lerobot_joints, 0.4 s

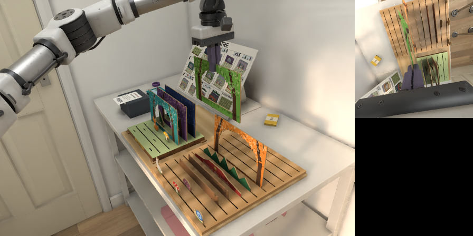R joints -44 106 85 65 -103 -100 66, 853 103 316, 1 -2 -100, -100 -1 -1, 2. Torso joints 682. Base. Camera 408 -507 591, 39 77 -50, 86 -50 -9
{"j1.pos": -43.8, "j2.pos": 105.9, "j3.pos": 85.3, "j4.pos": 65.0, "j5.pos": -103.5, "j6.pos": -99.9, "j7.pos": 66.4, "grip.pos": 2, "t1.pos": 681.9, "forward.pos": 0.0, "left.pos": 0.0, "turn_left.pos": 0.0}

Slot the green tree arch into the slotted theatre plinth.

{"j1.pos": -60.9, "j2.pos": 107.5, "j3.pos": 80.5, "j4.pos": 82.2, "j5.pos": -108.0, "j6.pos": -100.6, "j7.pos": 64.9, "grip.pos": 0, "t1.pos": 681.5, "forward.pos": 0.1, "left.pos": 0.2, "turn_left.pos": 0.0}
